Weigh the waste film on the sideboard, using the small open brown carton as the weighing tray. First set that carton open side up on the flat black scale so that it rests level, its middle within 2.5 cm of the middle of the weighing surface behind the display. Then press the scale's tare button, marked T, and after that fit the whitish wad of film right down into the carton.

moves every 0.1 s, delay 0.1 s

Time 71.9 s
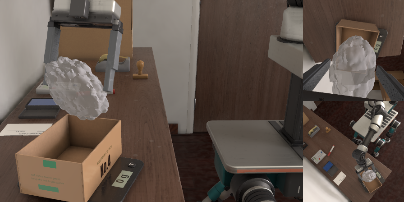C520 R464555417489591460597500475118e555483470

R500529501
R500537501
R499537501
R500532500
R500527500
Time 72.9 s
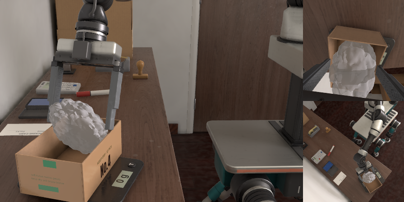C520 R464576417490591460597500475118e554492468

hold
R500500500500500500510
hold
hold
hold
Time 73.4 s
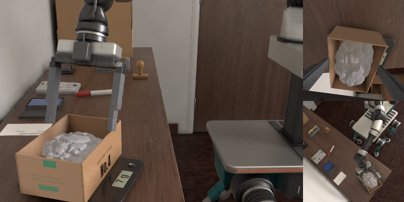C520 R464576417490591460597500475128e554492468

hold
hold
R502482500499500502500
R504464499497500505500
R508450497493500510500
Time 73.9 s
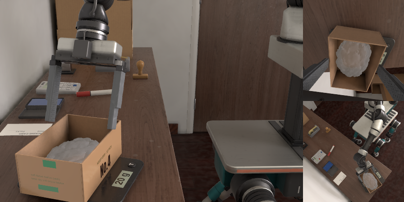C520 R464571417487590459597502475128e556488467

R512450496491500514500
R515456496489500517500
R516463497489500517500
R512477499493500512500
hold
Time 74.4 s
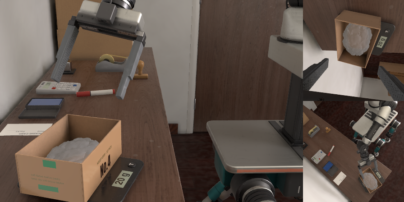C520 R469553415469578446594519473128e573464465

R502498500
hold
hold
hold
hold
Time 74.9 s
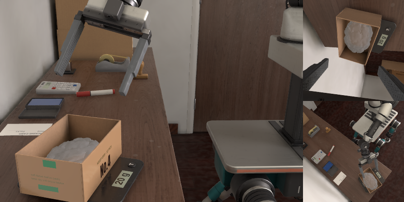C520 R470552415468578446594520473128e574463465

hold
hold
hold
hold
hold
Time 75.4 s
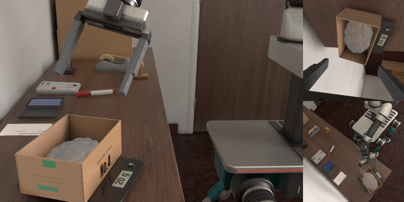C520 R470552416468578446594520473128e574463465

done
